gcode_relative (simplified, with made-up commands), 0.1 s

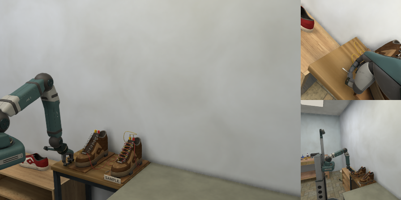R 524 154 -4, 0 0 -100, 96 29 0, 0, tips 18 39 106, 19 53 108, 7 44 66. Camera -510 -1370 876, 74 62 -25, 64 -77 0

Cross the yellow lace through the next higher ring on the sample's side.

G91 G1 X0.2 Y-0.2 Z4.6 A0.7 B0.4 C-1.0 S0.1
M100 (middle) 0.0 1.0 -1.4
